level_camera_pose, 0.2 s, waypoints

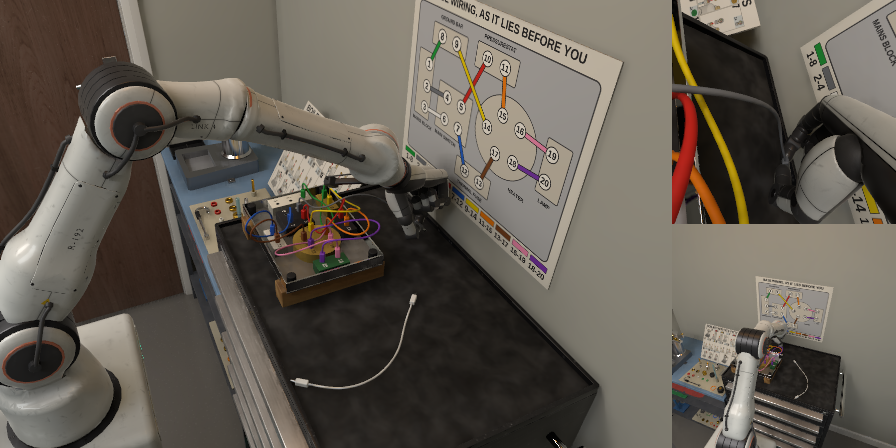R 183 708 917, 33 94 -11, 39 -3 92, 0, tips 25 52 154, 26 80 156, 9 63 90, -14 60 80, -31 59 73. Base. Camera 740, 0 60 80, 100 0 0
R546677479533594489539497592000t500500500i500500500m500500500r500500500l500500500 B500500500

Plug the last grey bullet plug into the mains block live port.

R546677479533594490537497593000t500505499i501497499m500501500r500502499l501500500
